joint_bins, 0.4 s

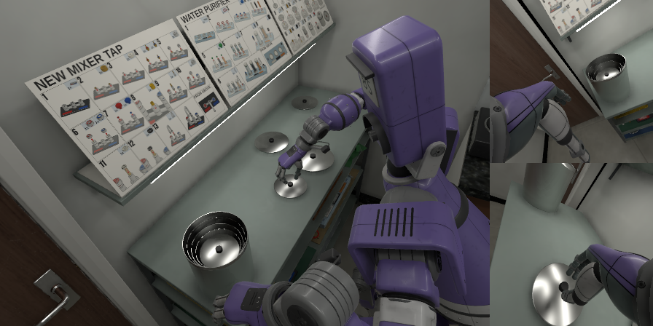R joints 116 76 -98 130 -112 46 -159, 438 -192 47, 0 0 -100, 77 64 0, 30, tips 15 24 125, 24 69 125, 6 69 125, -10 40 66. L joints 6 75 84 126 97 -111 23, 304 408 301, 0 0 -100, -100 0 0, 96, tips 15 12 123, 21 -106 124, 4 -106 125, -13 -107 122. Torso joints 362. Base. Camera 180 579 847, 38 -65 -65, -90 -41 -11

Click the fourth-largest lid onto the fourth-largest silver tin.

120 125 125 125 117 121 132 57 128 134 128 128 125 128 128 124 128 128 128 128 128 128 128 128 128 128 128 255 128 128 128 128 128 128 128 128 128 128 128 128 128 128 128 128
